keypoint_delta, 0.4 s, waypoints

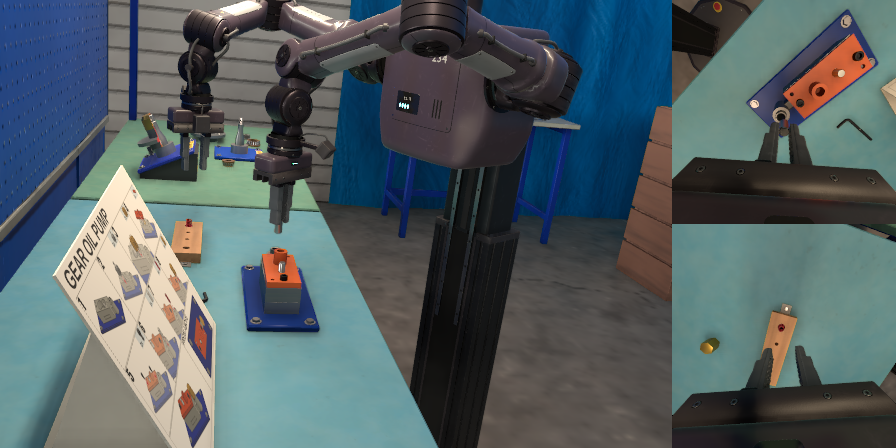R -275 340 1393, 0 100 0, 86 0 51, 29. L -67 367 1162, 0 100 0, -59 0 -81, 13. Base. Camera 1343, 3 30 95, 99 -11 0

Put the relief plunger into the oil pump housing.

R500500499500500500500500500 L500523506501500503495500496 B500500500
